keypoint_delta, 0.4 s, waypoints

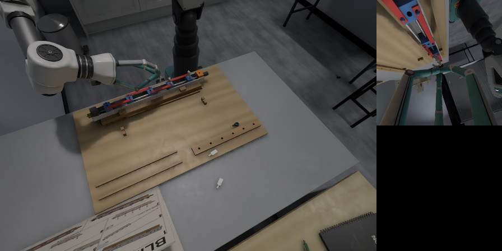R -94 466 458, 76 51 42, 5 -68 73, 1, tips 0 -3 198, 8 4 198, -8 4 199. Base. Camera 607, 3 87 49, 100 -3 0

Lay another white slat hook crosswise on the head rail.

R452536483520458510525456488t500502499i497499499m504498499 B500500500
